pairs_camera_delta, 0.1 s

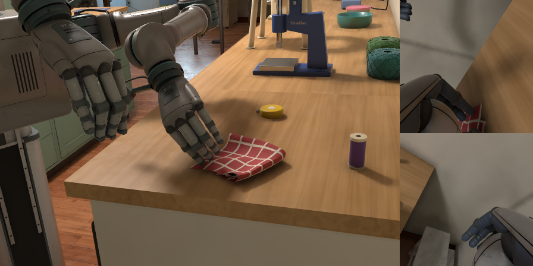R -128 -15 595, 6 93 37, 76 20 -62, 46, tips 15 17 122, 21 78 123, 4 78 123, -13 78 120, -27 80 107. L 4 35 800, 57 77 28, 3 -36 93, 20, tips 15 -30 122, 21 -65 123, 4 -65 123, -13 -66 120, -29 -70 108. Camera 354, -6 -93 -37

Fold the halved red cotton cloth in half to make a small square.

R: position x=+0 y=+0 z=+0 grip=-1 thumb thumb_x=+0 thumb_y=+0 thumb_z=+0 index index_x=+0 index_y=+1 index_z=+0 middle middle_x=+0 middle_y=+0 middle_z=+0 ring ring_x=+0 ring_y=+1 ring_z=+0 little little_x=+0 little_y=+0 little_z=+0 | L: position x=+0 y=+7 z=+3 rotation rx=-0.1 ry=+0.0 rz=+0.1 grip=-1 thumb thumb_x=+0 thumb_y=+0 thumb_z=+0 index index_x=+0 index_y=+0 index_z=+0 middle middle_x=+0 middle_y=+0 middle_z=+0 ring ring_x=+0 ring_y=+0 ring_z=+0 little little_x=+0 little_y=+0 little_z=+0
